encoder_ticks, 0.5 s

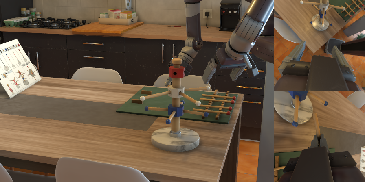R joints 35 52 20 112 -50 -42 -65, 442 -318 937, 60 20 -78, 80 -25 55, 11. L joints 19 19 43 81 -135 -58 45, 453 179 1099, 5 -62 -79, -100 -8 0, 94. Torso joints 848. Base. Camera 1072 1366 1445, -26 -92 -29, -96 27 -1
2449,2643,2273,3322,1476,1574,1304,11,2261,2259,2536,2964,513,1387,2554,94,848,0,0,2048

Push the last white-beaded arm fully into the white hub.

2347,2629,2236,3272,1373,1604,1262,0,2261,2258,2536,2965,513,1387,2554,94,848,0,0,2048
